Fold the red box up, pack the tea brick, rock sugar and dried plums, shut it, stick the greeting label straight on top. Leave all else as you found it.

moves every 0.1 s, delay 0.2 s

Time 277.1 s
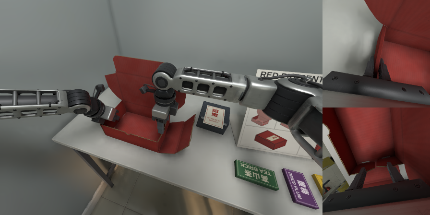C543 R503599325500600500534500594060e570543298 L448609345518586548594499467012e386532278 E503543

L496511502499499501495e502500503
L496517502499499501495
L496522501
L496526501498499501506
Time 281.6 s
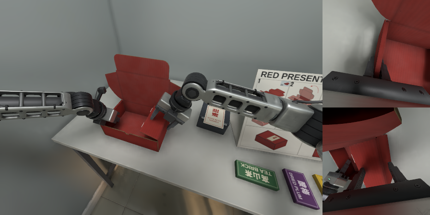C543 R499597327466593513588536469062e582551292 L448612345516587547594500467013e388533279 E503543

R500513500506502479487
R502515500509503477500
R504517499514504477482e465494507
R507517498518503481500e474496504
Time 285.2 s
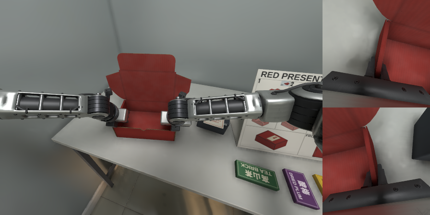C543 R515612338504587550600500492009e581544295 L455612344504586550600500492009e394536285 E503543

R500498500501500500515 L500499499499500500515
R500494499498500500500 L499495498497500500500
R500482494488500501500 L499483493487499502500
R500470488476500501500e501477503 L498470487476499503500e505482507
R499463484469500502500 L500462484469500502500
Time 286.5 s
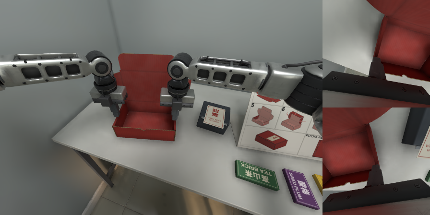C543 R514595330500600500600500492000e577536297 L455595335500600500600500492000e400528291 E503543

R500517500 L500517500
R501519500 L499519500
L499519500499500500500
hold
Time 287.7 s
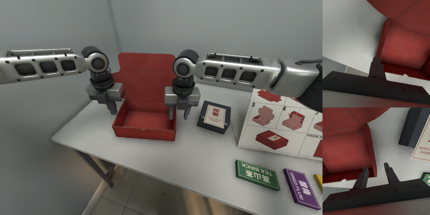C544 R519590327499600502600501502044e585533294 L451590336500600500600500492000e397525288 E503543

R554509464503471502500 L472491502
R554510464504471502500 L490497500
R554510464504472503500
R554510464504472503500
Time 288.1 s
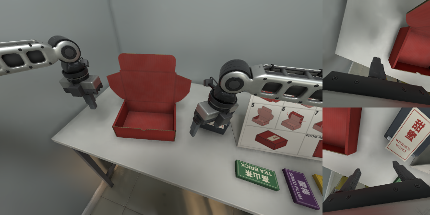C543 R544592310493599507588503547092e616534270 L434584337500600500600500492000e389524280 E503543

R554509464504471502500
R554509464503471502500
R554509464503472502500
R550509467504474502500
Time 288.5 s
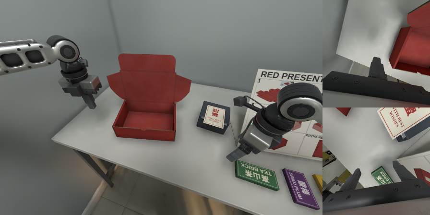C543 R565595297486599509565503576092e628534246 L433585337500600500600500492000e389524280 E503543

R531506479503483501500
R511502493501493500500
hold
R500500501
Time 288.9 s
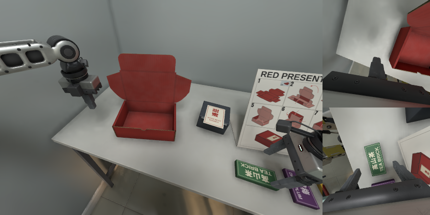C543 R584598283480598508534500594092e630530218 L433584337500600500600500492000e389524280 E503543

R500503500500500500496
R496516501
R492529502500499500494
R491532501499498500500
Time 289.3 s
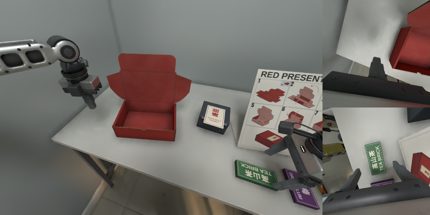C543 R584599284480598508534500594088e630530219 L433585337500600500600500492000e389524280 E503543

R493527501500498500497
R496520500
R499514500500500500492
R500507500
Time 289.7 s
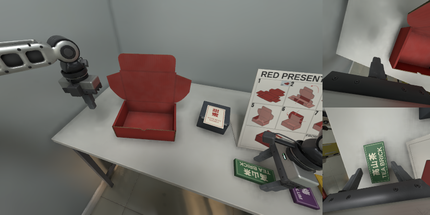C543 R581612284480598507532500595082e631533226 L433585337500600500600500492000e389524280 E503543

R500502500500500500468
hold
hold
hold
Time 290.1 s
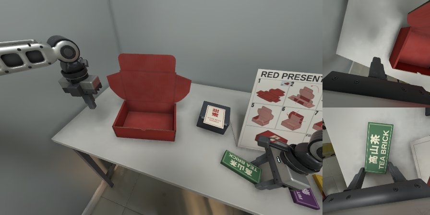C543 R580614284480598507532500595065e631533226 L433585337500600500600500492000e389524280 E503543

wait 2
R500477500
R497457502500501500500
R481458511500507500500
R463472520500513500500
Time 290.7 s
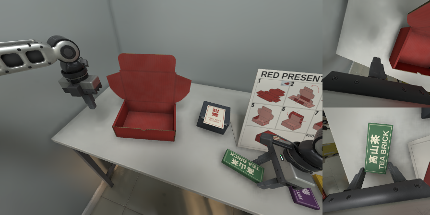C543 R580608284480598507532500595064e630532225 L433585337500600500600500492000e389524280 E503543

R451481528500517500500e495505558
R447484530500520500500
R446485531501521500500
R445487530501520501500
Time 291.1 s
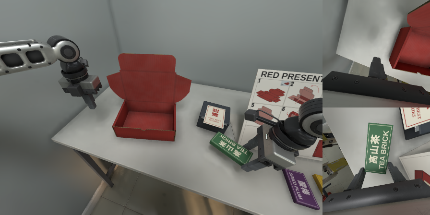C543 R564597293482598510550500587064e629533237 L433585337500600500600500492000e389524280 E503543

R445487530500520501500
R445486531500521501500
R444488531500521501500e451496556 L500500500
R444491530501520500500e448496549
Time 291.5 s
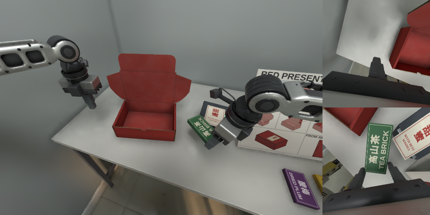C543 R541591306486598515574500568064e618534267 L433585337500600500600500492000e389524280 E503543

R444497530501520500500e442498543
R444501531501520501500e441502535
R445503531501520501500e440502528
R444503531501520501500e437502522
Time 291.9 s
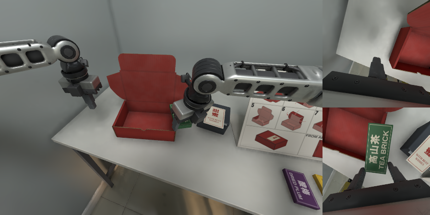C543 R517588319492598518591500542064e595532289 L433584337500600500600500492000e389523280 E503543

R444504531501520500500e433503516
R445504531501520500500e433502509
R449503529501519501500e434501503
R453503527501517501500
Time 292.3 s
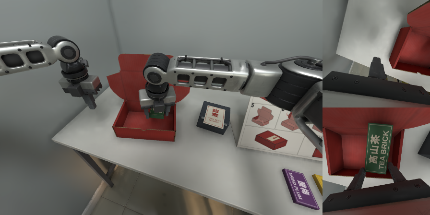C543 R491590334499598520599499510064e560534300 L433585337500600500600500492000e389524280 E503543

R466512520501512501500
R484531510501506500500
R498544504
R502547502
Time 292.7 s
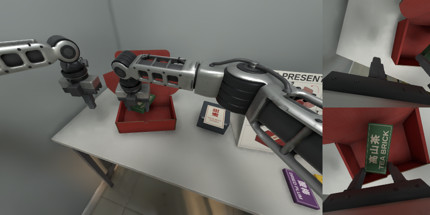C543 R476594342502598520600500492064e541535298 L434585337500600500600500492000e389523280 E503543

R501539500
R500526500
R500513500500500500510
R501505500500500500507
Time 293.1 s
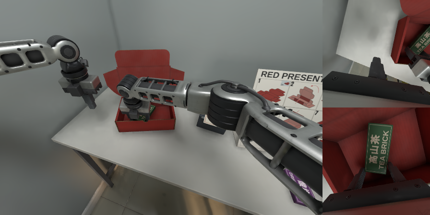C543 R476611342502598521600500492064e538545296 L433585337500600500600500492000e389523280 E503543

hold
hold
hold
hold
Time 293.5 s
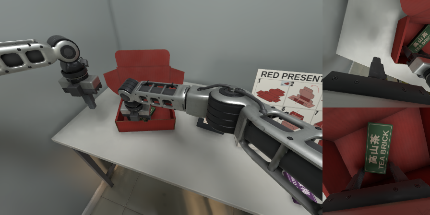C543 R476613342502598521600500492071e537547296 L433585337500600500600500492000e389523280 E503543

R502487500496492500500e503490503
R505475499492485500519
R516477490487488500500
R524487480484496500500
R519494483489500500500
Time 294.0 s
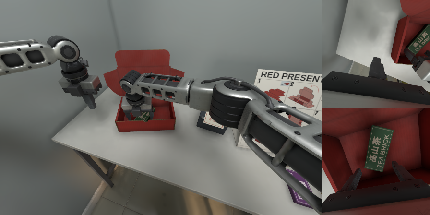C543 R479606340500599510600500506090e541543297 L433585337500600500600500492000e389524280 E503543

R507498488
R500501487499503499500
R500501484499505499500
R500500482499506500500
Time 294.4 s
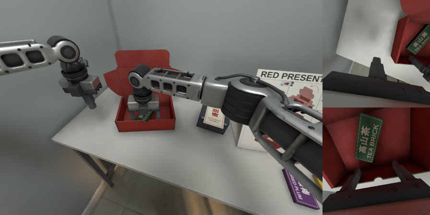C543 R484605334500600501600500505090e547543298 L433585337500600500600500492000e389524280 E503543

R500500481500507500500
R499501480500507500500e508499501
R499501482500507500500
R499500489
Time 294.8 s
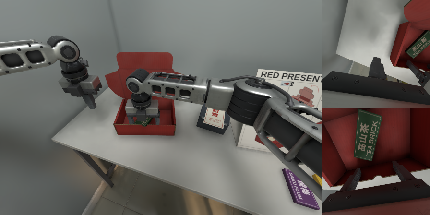C543 R484605326500600500600500495090e550544299 L433585337500600500600500492000e389524280 E503543

R501499496
R502497504
R503493509
R504485510
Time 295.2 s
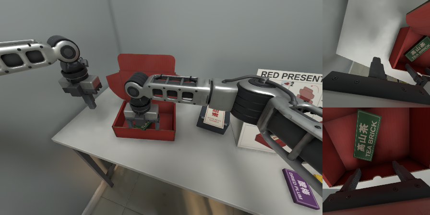C543 R484604324500600500600500492090e552544299 L433585337500600500600500492000e389524280 E503543

R506477508
R508469506
R508467505
R505478503
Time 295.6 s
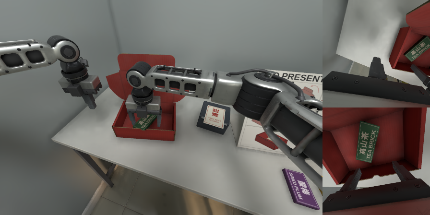C543 R487595327500600500600500492090e553539300 L433585337500600500600500492000e389523280 E503543

R502492501
hold
hold
R526499502500502500500
R552498503e550497497
